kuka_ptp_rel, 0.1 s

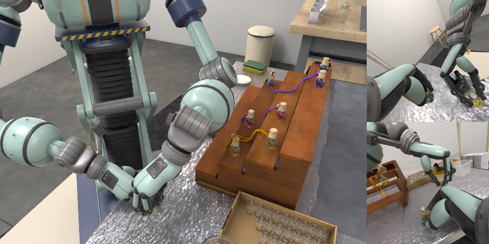R joints 26 30 -56 97 52 -29 49, 486 35 15, -17 77 -62, 98 21 0, 5, tips 16 33 124, 15 61 125, 7 45 63, -10 43 56. L joints 44 14 -42 78 60 -74 -37, 582 16 58, 1 0 -100, -28 96 0, 7, tips 15 -35 125, 24 -54 125, 6 -60 126, -10 -40 65. Torso joints 340. Camera 1019 -45 609, -77 24 -59, 31 95 -1

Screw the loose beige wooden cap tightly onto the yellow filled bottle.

R: GRIP(0.0)
L: PTP_REL {A1 -0.75, A2 0.93, A3 0.37, A4 4.10, A5 -2.31, A6 -0.78, A7 5.60}
L: GRIP(0.0)
L: SET_middle({middle_x 0.2, middle_y 1.4, middle_z -0.6})
